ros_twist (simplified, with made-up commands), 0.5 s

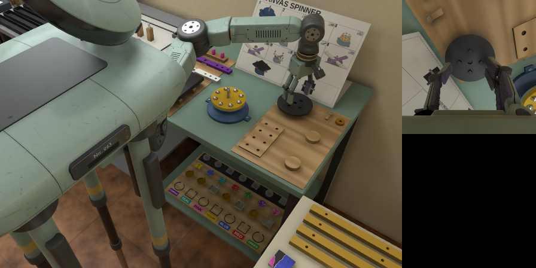R 745 -220 63, 0 0 -100, -90 43 0, 71. Base. Camera -212 -548 836, 55 44 -71, 61 -79 -1

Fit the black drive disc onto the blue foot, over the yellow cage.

twist: {linear: {x: 0.000, y: 0.001, z: -0.040}, angular: {x: 0.00, y: 0.00, z: 0.00}}
gripper: {position: 0.071}
cmd_vel: {linear: {x: 0.000, y: 0.000}, angular: {z: 0.000}}
